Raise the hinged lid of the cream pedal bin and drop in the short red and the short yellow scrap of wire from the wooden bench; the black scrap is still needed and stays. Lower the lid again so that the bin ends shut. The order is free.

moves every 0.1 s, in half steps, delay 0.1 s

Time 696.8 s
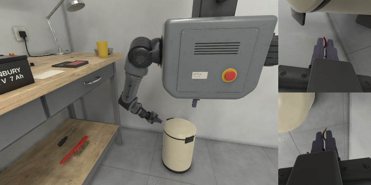C523 R612646512499600506525495597009e660531473 L548688517578558525444582486009e486595448

L506512483506510499500
hold
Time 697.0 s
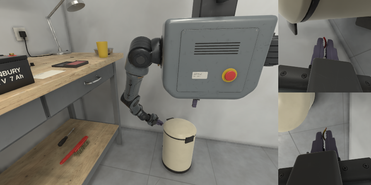C523 R612646512499600506525495597009e660531473 L549690515580556523444583493009e488594450

hold
hold
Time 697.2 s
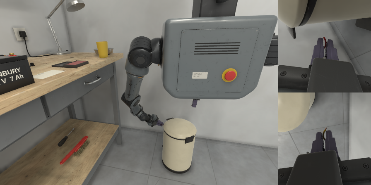C523 R612646512499600506525495597009e660531473 L549690514580556523444583494009e488594449

L524500505499502498500
L544500509501506497500
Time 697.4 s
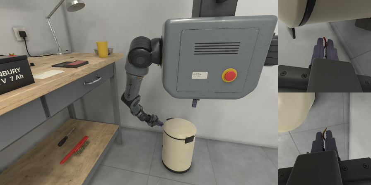C523 R612646512499600506525495597009e660531473 L549690514580556522444583494009e490594451

L553492511
L544486509499502498500
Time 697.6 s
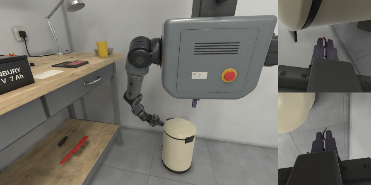C523 R612646512499600506525495597009e659531473 L555690516581555521445583496009e494593454

L525476499501502497500
L509460499505504497500
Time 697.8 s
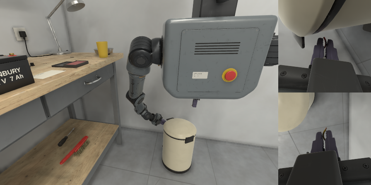C523 R613646512499600506525495597009e660531473 L560688517582554520446584496009e494593452

L502440499511508496500e456518456
L504422500517512493500e457514458
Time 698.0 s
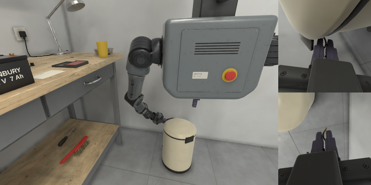C523 R612646512499600506525495597009e660531473 L560683516582553520446584499009e489595447

L510410497520516491500
L516400491523520492500
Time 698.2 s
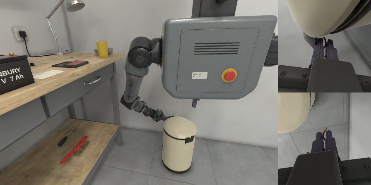C523 R612646512499600506525495597009e660530473 L561671516585549519449585510009e483596443

L521396481525522491500
L525396472524524493500
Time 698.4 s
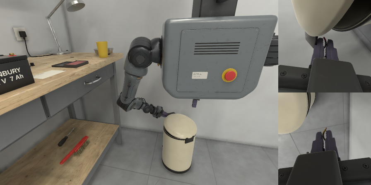C523 R612646512499600506525495597009e660531473 L562660514588545516453585522009e478596440

L529398462523526496500
L531402454521526497500
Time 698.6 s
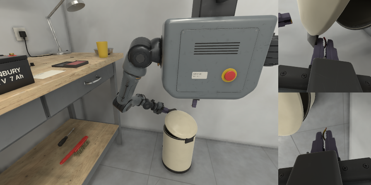C523 R612646512499600506525495597009e660531473 L564652511589543513455584531009e474595438

L534410443521528500500e476496486
L537416435520528502500e483496491
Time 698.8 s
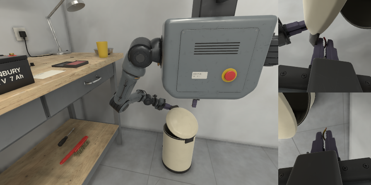C523 R612646512499600506525495597009e660531473 L567641505590542507459581542009e471595436

L538424430519528505500e484494496
L539432424519528505500e489494502
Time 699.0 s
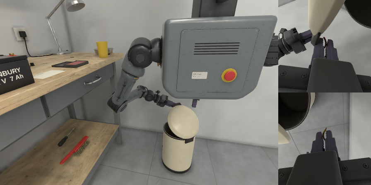C523 R612646512499600506525495597009e660531473 L571633498590543501463576553009e468594435

R496504500 L543442418518528508500
R490506499 L542452416516526512500
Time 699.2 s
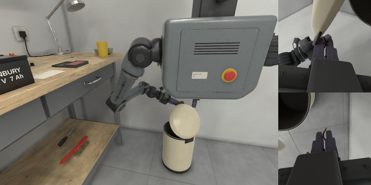C523 R612647512499600506525495597009e659531473 L575625489589546495467571562009e467594435

R483510498498500501500 L540464421511524512500
R480514498497500502500 L535474429510520510500
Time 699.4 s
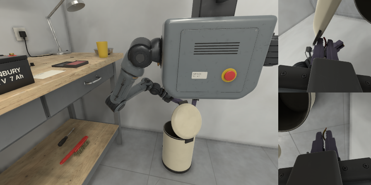C523 R610647512498600506525495597009e658532474 L579620480585551489469566569009e468593437

R476514495 L528484440510516510500
R474514494499500503500 L520490454508512509500
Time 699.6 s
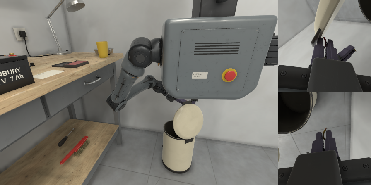C523 R607649512498600504525496597009e656534475 L583618471582556485472560575009e469593438

R474514494498500504500 L509500476504508507500
R472518491497500502500 L499514498501506506500
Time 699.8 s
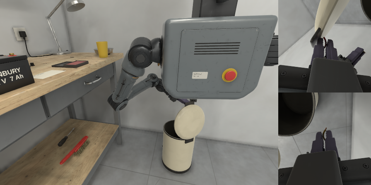C523 R604651511496600503525498597009e654535475 L584617469580558484473558577009e470593440

R461528481497498502500 L485546518
R451542471495498503500 L476580530500500507500e500504493
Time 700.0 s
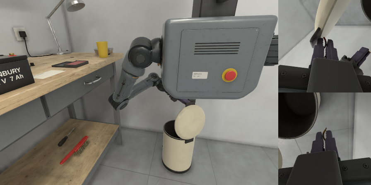C523 R601653510496600503524498597009e651538475 L584618470579558482474558577009e470592441

R452552456493500504500 L472618516501500513500e504510484
R460558442491500505500 L486622499502500508500e507514480
